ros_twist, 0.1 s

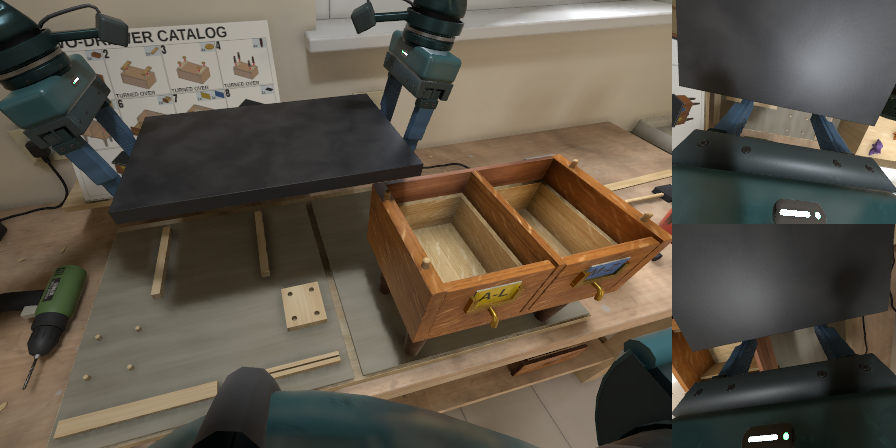R 504 -210 305, 0 20 -98, 100 1 0, 80. L 500 160 305, 0 -25 -97, -100 -1 1, 80. Base. Head -14 45. Camera 109 -20 540, 68 -17 -71, -24 -97 0

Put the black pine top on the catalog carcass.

right_twist: {linear: {x: -0.115, y: -0.206, z: -0.001}, angular: {x: 0.00, y: 0.00, z: 0.00}}
right_gripper: {position: 0.080}
left_twist: {linear: {x: -0.114, y: -0.206, z: 0.005}, angular: {x: 0.00, y: 0.00, z: 0.00}}
left_gripper: {position: 0.080}
cmd_vel: {linear: {x: 0.000, y: 0.000}, angular: {z: 0.00}}
head: {pan: 0.00, tilt: 0.00}
